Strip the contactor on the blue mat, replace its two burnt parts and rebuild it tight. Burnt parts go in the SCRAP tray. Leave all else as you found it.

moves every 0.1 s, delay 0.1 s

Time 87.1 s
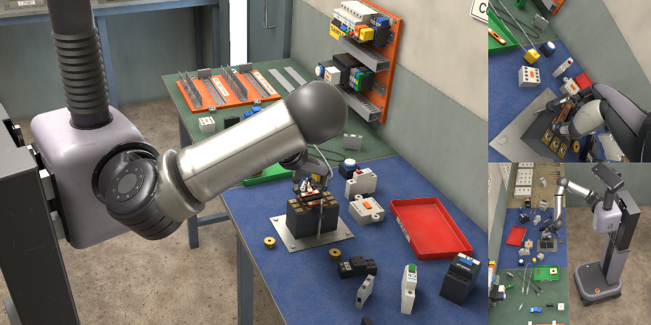C534 R537677480500600500595500532025t513513604i513565605m505536560r492534554e525589412

Rr500500498
Rm500500497r500500498
Rr500500498
hold
Rm501500498r500500498
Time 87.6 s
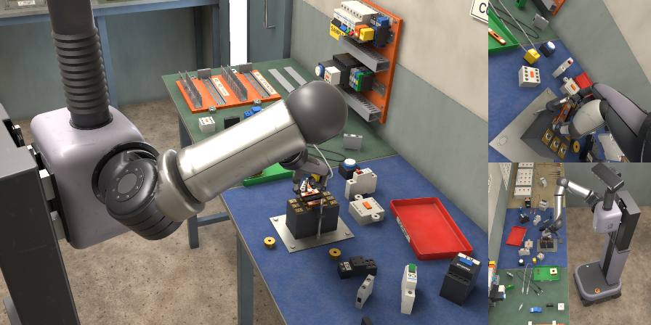C534 R537677480500600500595500532025t513513605i513564605m505537555r492534550e525589412

R499498500
R499495500
R499492501m500501499r499501499
R499489501
R499483501
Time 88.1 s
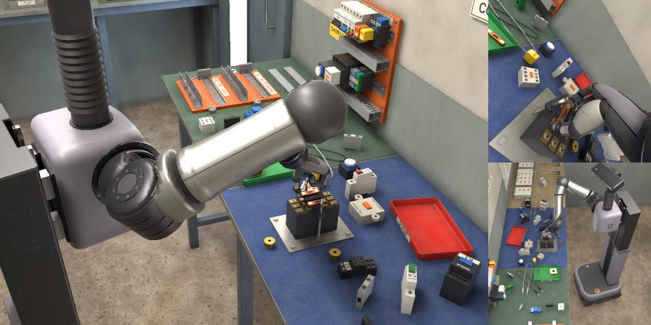C534 R537675480500600500595500532025t513513605i513564605m506537554r492534549e525588411

R498475501m500501499r500501499
R492473502
R483477504
R472487507
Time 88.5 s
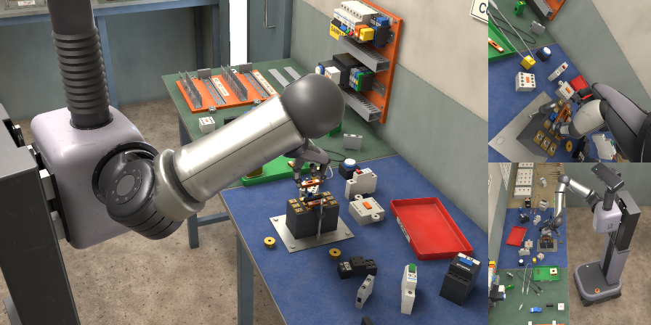C534 R536668481500600500595500532026t513513605i513564605m506538553r491535547e523584409

R462499510
R457514511
R457529511
R460539510e500519542
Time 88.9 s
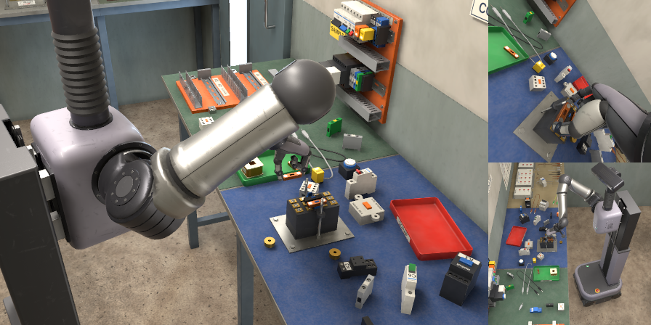C534 R524667483500600500595500532026t513513605i513564605m506538552r491535547e520582415

R462545509
R465548508
R468549508
R476543506
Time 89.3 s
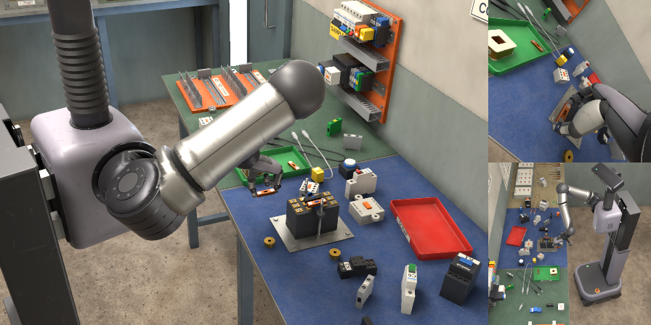C534 R511682487500600500595500532026t513513605i513564605m506538552r491535547e519590431

R486533503
R494521501
hold
hold
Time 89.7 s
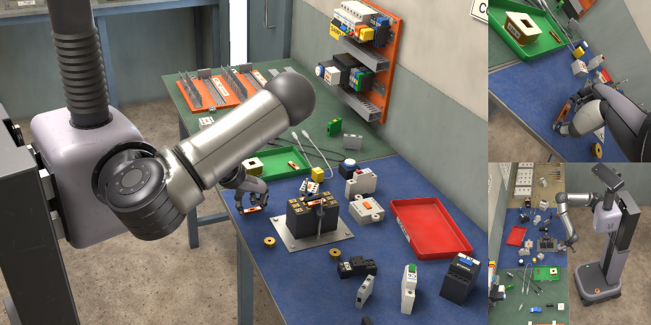C534 R505696488500600500595500532026t513513605i513564605m506538552r491535547e518599441

R500500500
hold
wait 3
R500499499
hold
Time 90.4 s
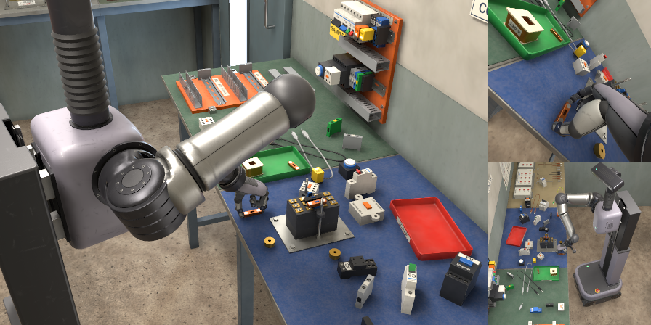C534 R505696488500600500595500532026t513513605i513564605m506538552r491535547e518600441

hold
hold
Rt501511499i500490499r500501500
Rt500504500i500497500r500501500
Rt500499500i500501500r500499500
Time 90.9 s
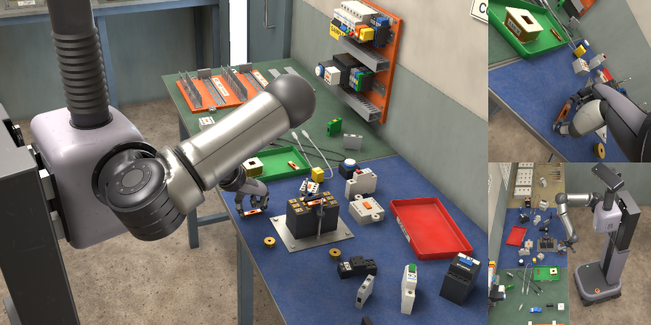C534 R505696488500600500595500532026t513513605i513565606m506538552r491536547e518599441

Rt500498500i501502500r500499500
Rt500497500i500503500
Rt500496500i500504500
Rt500495500i500505500m500499504r500499504
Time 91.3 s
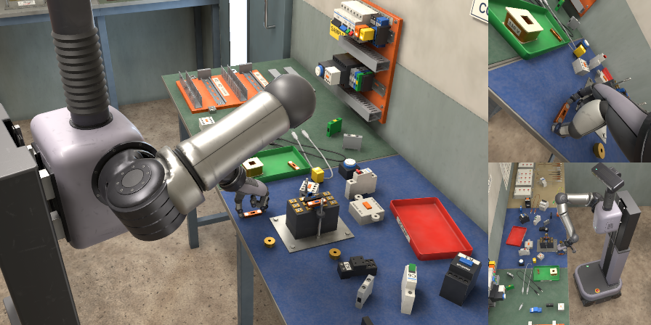C534 R505696488500600500595500532029t513511605i513567606m506538552r491535547e518599441

Rt500497500m500499505
Ri500502500m500500505r500499505
Rm499500505r500500505
Rm499500504r500500504
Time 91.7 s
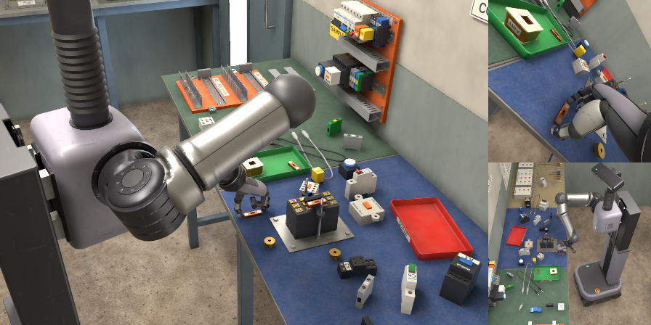C534 R505696488500600500595500532035t513507605i513572606m506537557r491534551e518599441

Rm500499504
hold
hold
R499494500
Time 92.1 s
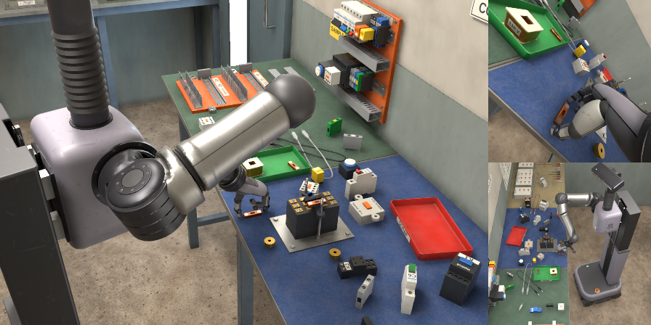C534 R505696488500600500595500532035t513507605i513572606m505537562r491534555e518599441

R500486500
R507470497
R516456494
R525448491e506466456
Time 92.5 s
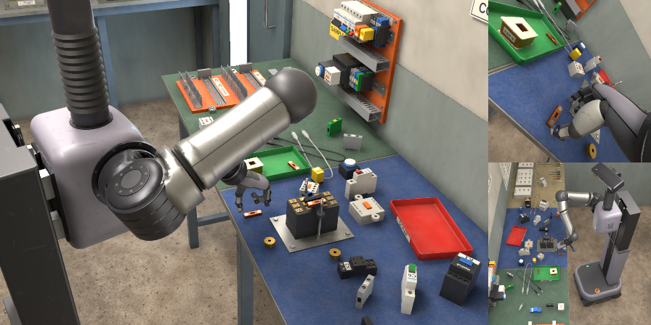C534 R506690488500600500595500532035t513507605i513572606m505536562r491534555e518596439

R530447489
R534449488
R538454486
R542469485
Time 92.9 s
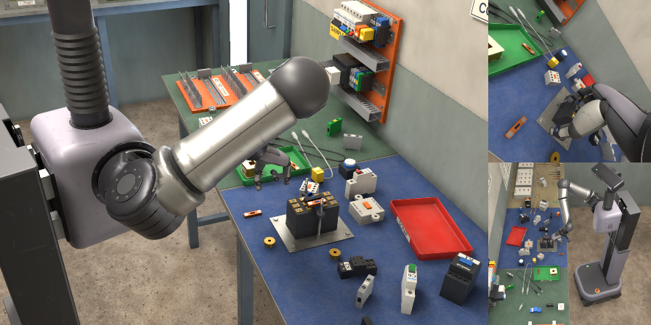C534 R518671484500600500595500532035t513507605i513572606m505536562r491534555e520584422

R546486483
R545501484
R539510487
R524509492
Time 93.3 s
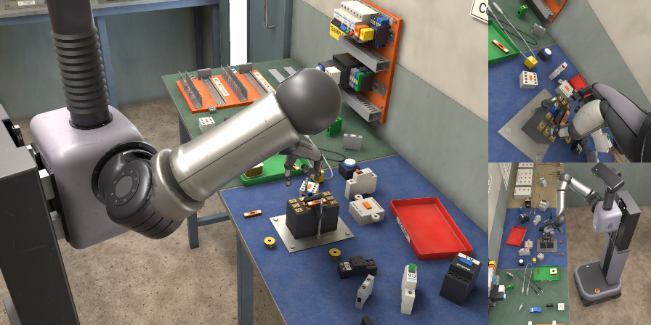C534 R534666478500600500595500532035t513507605i513572606m505536562r491534555e521582407

R511505496
hold
hold
hold
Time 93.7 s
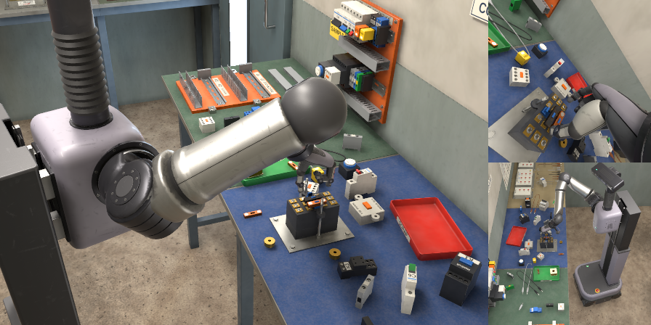C534 R539668476500600500595500532035t513507605i513572606m505536562r491534555e523584404

hold
hold
R498499502
hold
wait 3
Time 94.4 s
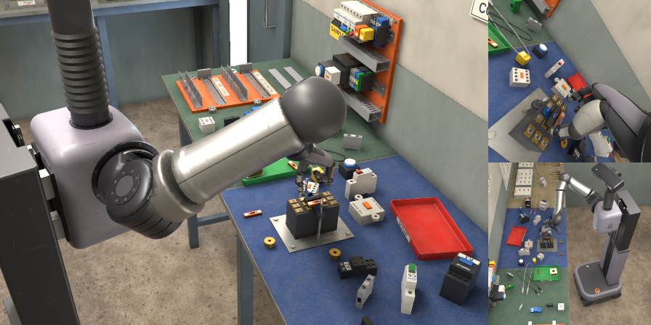C534 R538668476500600500595500532035t513507605i513572606m505536562r491534555e523584405

R499509501
R499518501
R499522501e507514507
R499519501
R499512500
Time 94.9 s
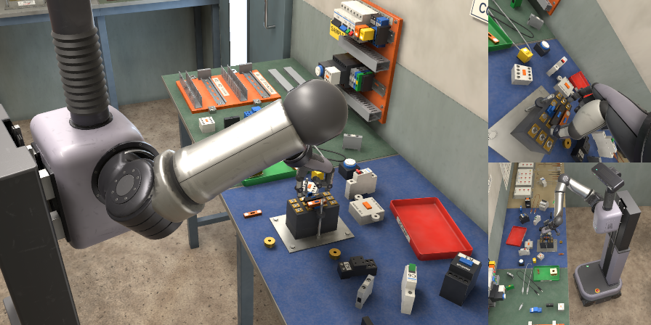C534 R538673476500600500595500532035t513507605i513572606m505536562r491534555e524587407

hold
hold
hold
Rt500503500i499498500
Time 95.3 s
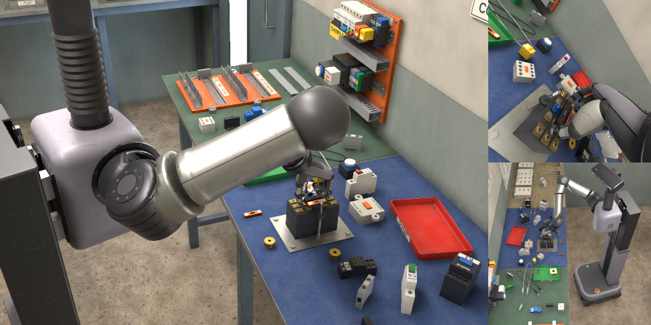C534 R538677476500600500595500532035t513507605i513572606m505536562r491534555e525589407

Rt500504500i499497500
hold
Rt500504500i500497500
Rt500504500i500496500
hold
Rt500504500i500495500
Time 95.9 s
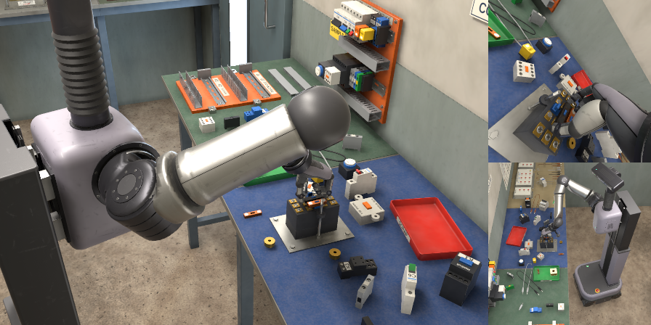C534 R538677476500600500595500532028t513511605i512568606m505536562r491534555e525589407

Rt500501499i501497499
Rt500506499i501493499m500500499r500500499
Rt500511498i501488498m500500497r500500497
Rt501513498i501488498
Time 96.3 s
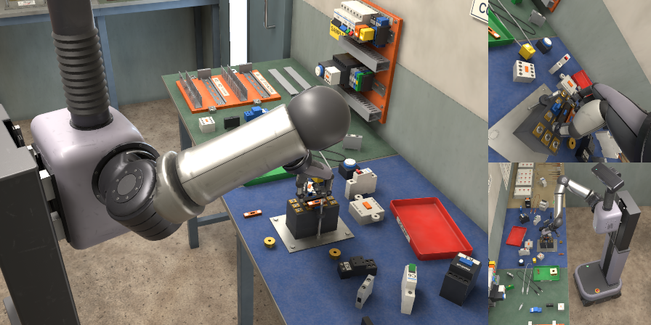C534 R538677476500600500595500532026t513512604i513565605m505537562r491534555e525589407

Rt501514498i501487498m500500497
Rt501514498m500500497r500500498
Ri501487498r500500498
Rm500500497r500500498
hold
Rm500500497r500501498
R499497501
